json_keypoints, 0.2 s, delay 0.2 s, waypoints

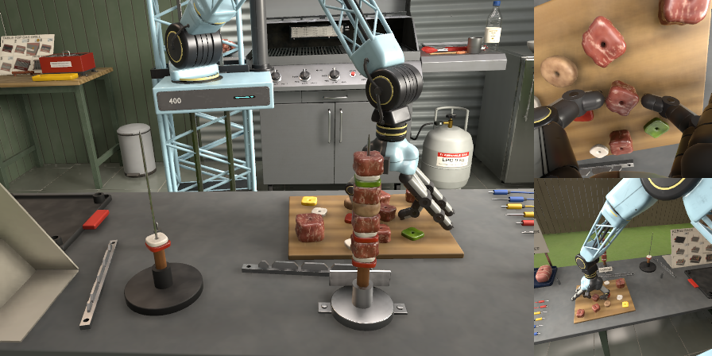R 628 449 822, -1 0 -100, 41 91 0, 50, tips 0 -38 159, 30 125 157, 0 35 161, -30 124 157. Base. Camera 1487 181 1278, -92 1 -38, 3 100 -5
{"arm": {"points": [629.3, 448.6, 942.0, 614.2, 417.2, 822.1, 642.5, 480.8, 822.0], "thumb": [0.0, -37.7, 159.2], "index": [30.3, 124.9, 156.8], "middle": [0.0, 35.2, 161.5], "ring": [-30.3, 124.4, 157.3]}, "base": [0.0, 0.0, 0.000]}

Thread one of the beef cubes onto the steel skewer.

{"arm": {"points": [628.9, 448.6, 942.5, 614.4, 418.3, 822.4, 641.8, 480.0, 822.5], "thumb": [0.0, -35.6, 158.7], "index": [30.3, 125.0, 157.1], "middle": [0.0, 33.7, 161.0], "ring": [-30.3, 123.7, 157.4]}, "base": [-0.1, 0.0, 0.000]}
